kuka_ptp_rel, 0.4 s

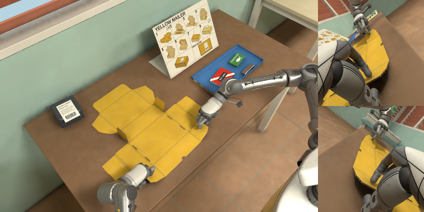R joints 51 72 -58 116 123 -40 -54, 543 -177 800, 3 34 -94, 9 94 34, 14, tips 16 29 122, 18 72 124, 7 47 80, -11 44 71. L joints 26 53 -18 115 102 -69 -44, 544 194 800, 3 -34 -94, -8 94 -34, 14, tips 16 -29 122, 18 -72 124, 7 -47 80, -11 -43 71. Torso joints 591. Base. Camera 187 486 1901, 43 -43 -79, -71 -70 0

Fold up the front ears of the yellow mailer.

R: PTP_REL {A1 1.84, A2 -1.15, A3 -0.48, A4 1.95, A5 -2.17, A6 1.99, A7 4.17}
R: GRIP(14.2)
L: PTP_REL {A1 1.52, A2 -1.05, A3 -0.95, A4 2.66, A5 -2.26, A6 1.66, A7 4.32}
L: GRIP(13.9)
